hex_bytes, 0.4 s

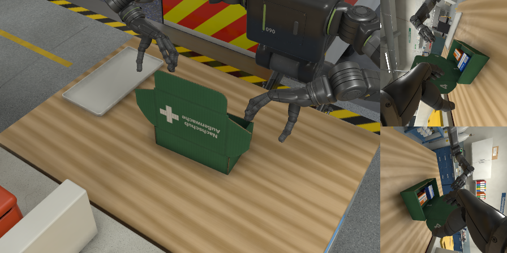R -100 757 998, -2 77 -64, 97 -13 -19, 81, tips 15 -1 125, 21 94 126, 4 94 125, -13 96 121, -27 96 107. L 190 778 780, -46 81 -36, 77 17 -62, 81, tips 14 1 124, 21 -95 125, 4 -95 125, -12 -95 122, -28 -95 107. Base. Camera 953, 0 71 71, 100 0 0

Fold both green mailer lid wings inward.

6297549F875D7B265D2828008008008008008008008008008008008008008008006A472E8E792D757AE0294800800800800800800800800800800800800800800800800800800
